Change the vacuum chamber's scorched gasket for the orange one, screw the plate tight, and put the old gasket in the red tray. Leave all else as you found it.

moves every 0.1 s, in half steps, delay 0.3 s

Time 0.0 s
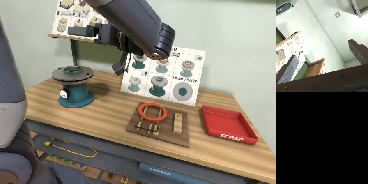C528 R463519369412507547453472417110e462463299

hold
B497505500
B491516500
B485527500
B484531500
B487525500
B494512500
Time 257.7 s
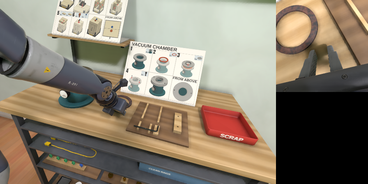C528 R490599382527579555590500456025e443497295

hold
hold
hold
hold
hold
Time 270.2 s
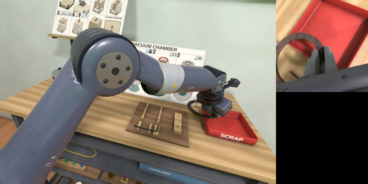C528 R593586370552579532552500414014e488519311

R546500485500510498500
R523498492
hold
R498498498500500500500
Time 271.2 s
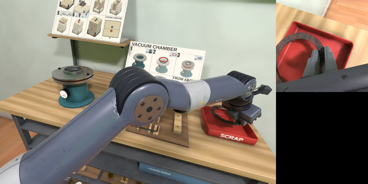C528 R613587364556579525541500409014e504535312

R498532498
R498524500
R498518500
R498512500
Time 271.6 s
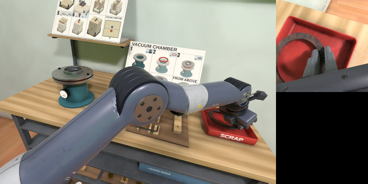C528 R612594364556579525541500409014e504535313

R500504498
R498500498
hold
hold
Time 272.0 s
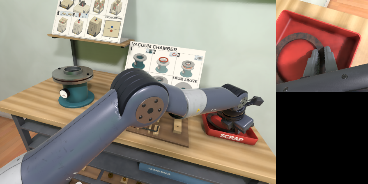C528 R612599364556579525541500409014e504536313

hold
hold
hold
R496496499
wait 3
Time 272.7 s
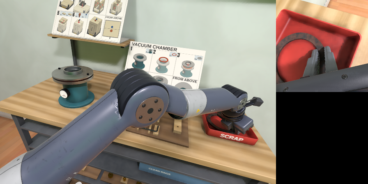C528 R612599364556579525541500409014e504536313

R498500500
R498504500
hold
hold
hold
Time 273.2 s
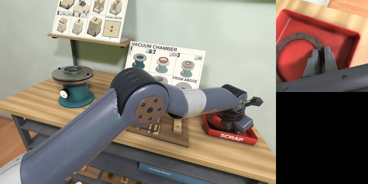C528 R612599364556579525541500409014e504536313

hold
hold
R500500498
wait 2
R498500498500500500515
R498498500500500500505
hold
R500494500
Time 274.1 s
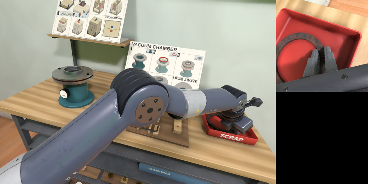C528 R612599364556579525541500409014e504536313

R500480498
R498464498
R498444498
R493432497
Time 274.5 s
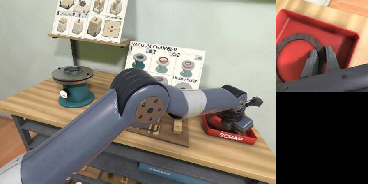C528 R612599364556579525541500409019e504536313

R480428491
R467428485
R452428477
R439430473
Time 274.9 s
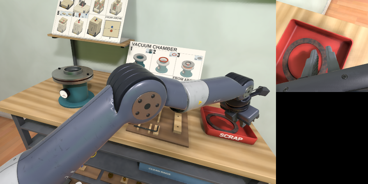C528 R611587363556579525541500409019e502534312

R437430471
R441438473
R456452479
R470468487
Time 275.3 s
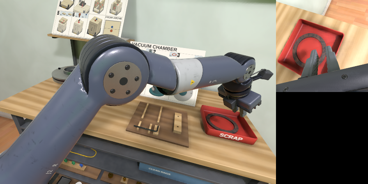C528 R600571358557578526541500409019e492521307

R485484494
hold
R500498500
hold
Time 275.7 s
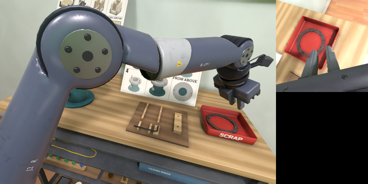C528 R592562354556578526541500409019e483512303

hold
hold
hold
hold
